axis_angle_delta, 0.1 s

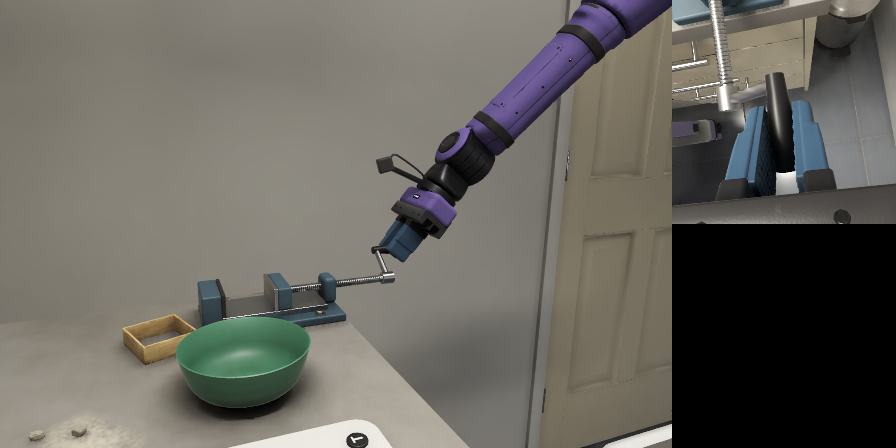R 792 211 979, 2 65 -76, 100 -1 2, 15. Camera 129 556 1176, 92 -34 -21, -34 -94 0

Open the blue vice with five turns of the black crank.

position: -5.9 -0.2 0.7; rotation: 0.17 0.98 0.02 1.1; gripper: 1.0
